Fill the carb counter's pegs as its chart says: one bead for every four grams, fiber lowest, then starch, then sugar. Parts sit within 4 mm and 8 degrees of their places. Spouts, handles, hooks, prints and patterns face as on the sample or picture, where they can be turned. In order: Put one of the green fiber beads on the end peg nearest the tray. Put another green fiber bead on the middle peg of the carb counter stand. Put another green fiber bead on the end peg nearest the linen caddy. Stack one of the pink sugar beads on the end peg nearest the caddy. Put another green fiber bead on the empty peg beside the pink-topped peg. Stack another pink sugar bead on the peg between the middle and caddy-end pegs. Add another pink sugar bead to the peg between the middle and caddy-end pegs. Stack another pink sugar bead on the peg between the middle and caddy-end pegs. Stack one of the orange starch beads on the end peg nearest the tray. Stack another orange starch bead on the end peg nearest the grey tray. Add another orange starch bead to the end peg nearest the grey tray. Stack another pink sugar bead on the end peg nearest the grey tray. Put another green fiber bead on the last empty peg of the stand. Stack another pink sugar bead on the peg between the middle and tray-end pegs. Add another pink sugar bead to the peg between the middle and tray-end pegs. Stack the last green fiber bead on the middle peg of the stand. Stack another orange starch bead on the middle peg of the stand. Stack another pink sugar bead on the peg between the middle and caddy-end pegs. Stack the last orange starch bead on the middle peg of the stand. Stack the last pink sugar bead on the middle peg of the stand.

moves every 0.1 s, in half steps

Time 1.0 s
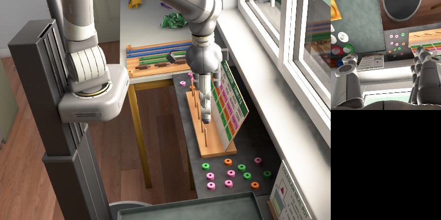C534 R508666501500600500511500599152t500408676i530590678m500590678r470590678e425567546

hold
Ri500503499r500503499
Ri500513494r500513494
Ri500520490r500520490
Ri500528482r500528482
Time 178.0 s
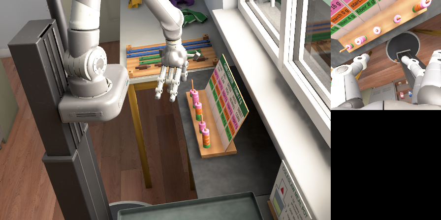C534 R485718611500600500457500410089t500443676i530623659m500555678r470625657e430569592

done
